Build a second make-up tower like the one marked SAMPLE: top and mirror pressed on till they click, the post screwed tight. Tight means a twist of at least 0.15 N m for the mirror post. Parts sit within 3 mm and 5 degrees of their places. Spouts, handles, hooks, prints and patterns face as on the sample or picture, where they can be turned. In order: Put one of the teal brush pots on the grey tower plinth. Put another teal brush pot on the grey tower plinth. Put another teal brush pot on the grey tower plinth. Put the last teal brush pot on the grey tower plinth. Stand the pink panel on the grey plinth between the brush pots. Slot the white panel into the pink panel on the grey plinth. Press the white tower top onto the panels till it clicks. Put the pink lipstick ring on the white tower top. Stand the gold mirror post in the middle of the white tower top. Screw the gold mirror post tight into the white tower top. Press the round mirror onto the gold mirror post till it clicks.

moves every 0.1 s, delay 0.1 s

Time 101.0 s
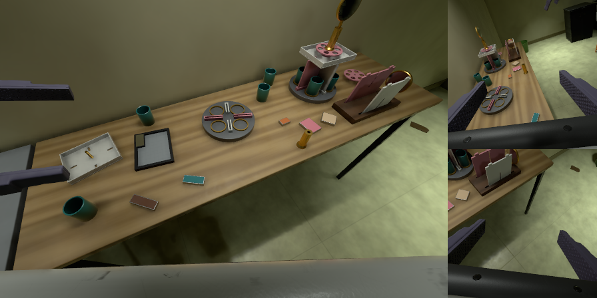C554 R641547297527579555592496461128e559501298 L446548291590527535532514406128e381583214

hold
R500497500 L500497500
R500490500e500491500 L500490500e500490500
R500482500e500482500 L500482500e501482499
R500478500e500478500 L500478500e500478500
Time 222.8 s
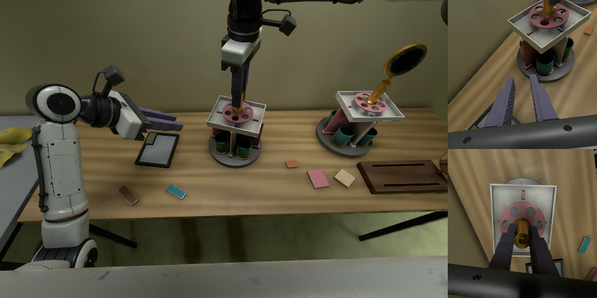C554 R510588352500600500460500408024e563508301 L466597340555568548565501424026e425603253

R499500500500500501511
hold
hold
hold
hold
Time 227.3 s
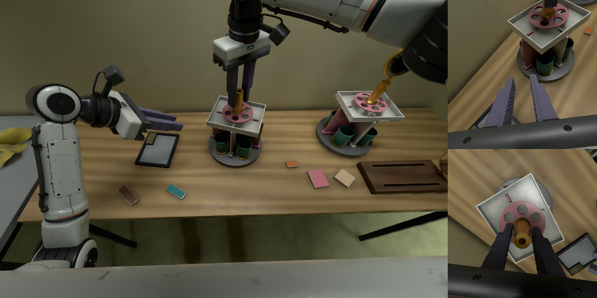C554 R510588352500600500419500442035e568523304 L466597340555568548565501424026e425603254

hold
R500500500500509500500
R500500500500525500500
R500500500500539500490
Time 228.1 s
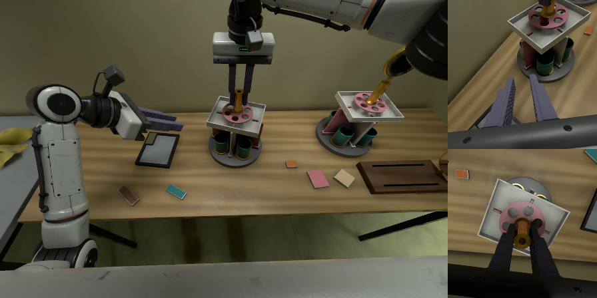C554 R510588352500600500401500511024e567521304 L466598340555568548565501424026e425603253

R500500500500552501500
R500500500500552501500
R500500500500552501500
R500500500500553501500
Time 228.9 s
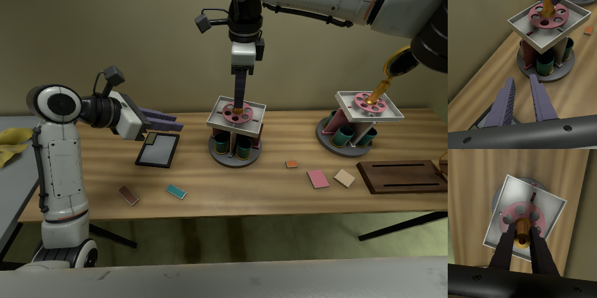C554 R510588352500600500514500599024e567519303 L466598340555568548565501424026e425603253

R500500500500552501500
R500500500500552501500
R500500500500552501500
R500500500500553501500
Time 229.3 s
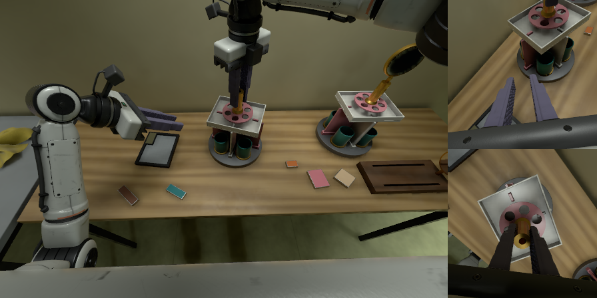C554 R510588352500600500581500559024e567517303 L466597340555568548565501424026e425603254

R500500500500553501500
R500500500500552501500e500492498
R500500500500552500500
R499500500500552500500
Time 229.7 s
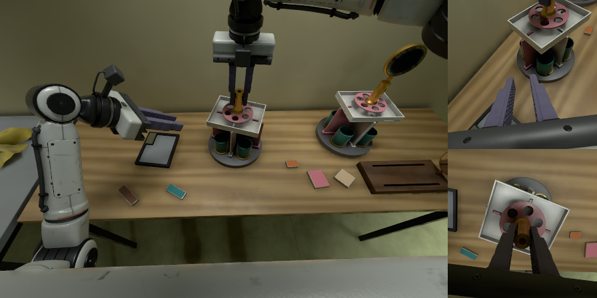C554 R510588352500600500599500483024e566514303 L466597340555568548565501424026e425603253

R500500500500552500500
R500500500500552500500
R500500500500552500500
R500500500500552500500
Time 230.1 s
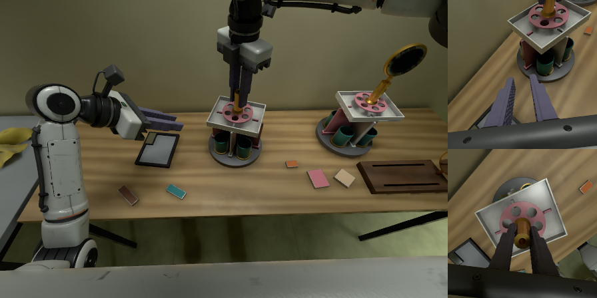C554 R510588352500600500557500418024e565512302 L466597340555568548565501424026e425603254

R500500500500553500500
R500500500500550500500
R500500500500544500500
R500500500500531500500
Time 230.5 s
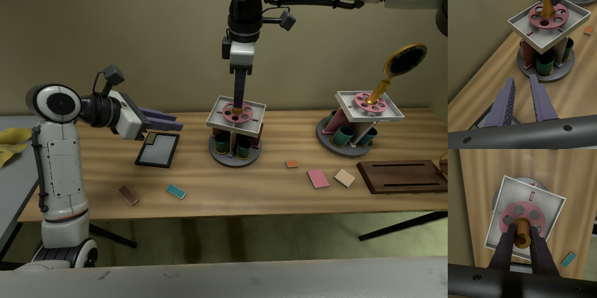C554 R510588352500600500482500402024e564510301 L466597340555568548565501424026e425603254

R500500500500514500500
hold
hold
R500500500500500500511
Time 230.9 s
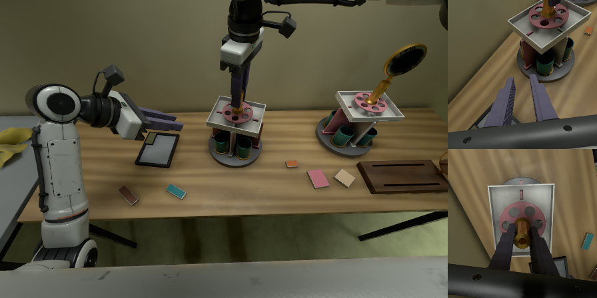C554 R510588352500600500455500411024e564509301 L466597340555568548565501424026e425603254

hold
hold
hold
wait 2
R500500500500497500500
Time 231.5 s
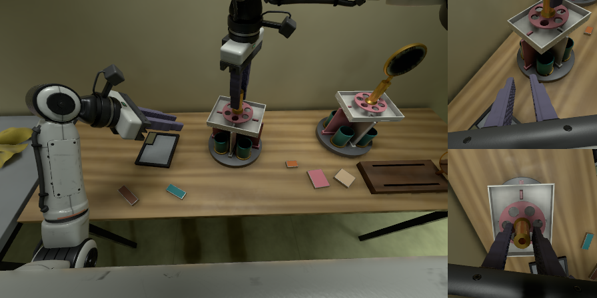C554 R510588352500600500455500411035e564509301 L466597340555568548565501424026e425603253

R500500500500483500500
R500500500500468500500
R500500500500457500500
R500500500500450500500e502503501
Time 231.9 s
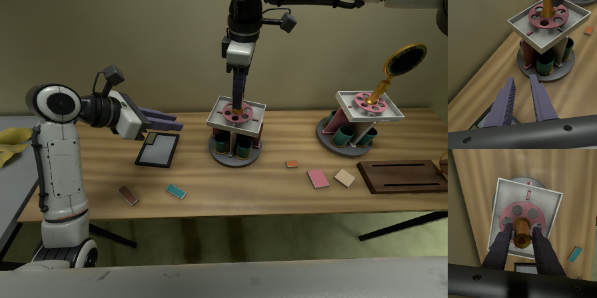C554 R510588352500600500487500401035e564510301 L466597340555568548565501424026e425603253

R500500500500448500500
R500500500501448500500
R500500500501448500500
R500500500500448500500
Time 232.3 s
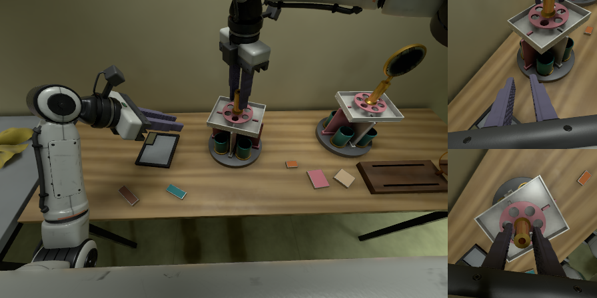C554 R510588352500600501562501421035e566512302 L466598340555568548565501424026e425603253

R500500500500448500500
R500500500500448500500
R500500500500447500500
R500500501501447500500
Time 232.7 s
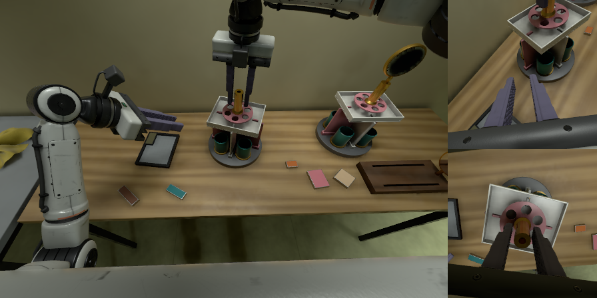C554 R510588352500600500599500489035e566515303 L466598340555568548565501424026e425603253

R500500500501448500500
R500500500500448500500
R500500500500448500500
R500500500500448500500
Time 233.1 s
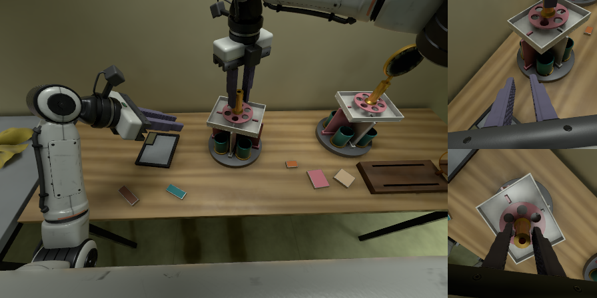C554 R510588352499600500577500564035e567517303 L466598340555568548565501424026e425603253

R500500500500448500500e500502500
R500500500501448500500
R500500500501447500500
R500500500500447500500
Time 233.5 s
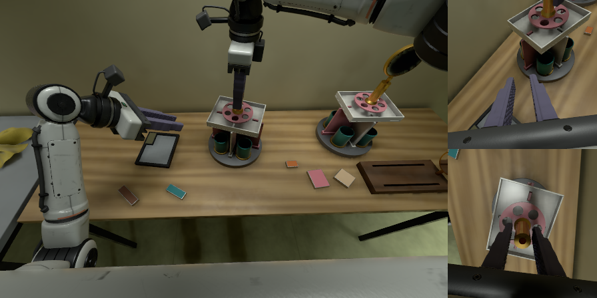C554 R510588352499600501507499600035e568519303 L466597340555568548565501424026e425603253

R500500500500448499500
R500501500500448499500
R499501500500448500500
R500500500500448500500
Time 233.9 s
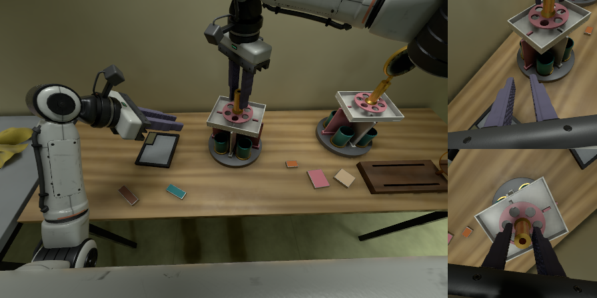C554 R510588352500600500433500575035e568521304 L466597340555568548565501424026e425603253

R501500500500448500500
R500500500500448500500
R500500500500447500500e501499499
R500500500501448500500
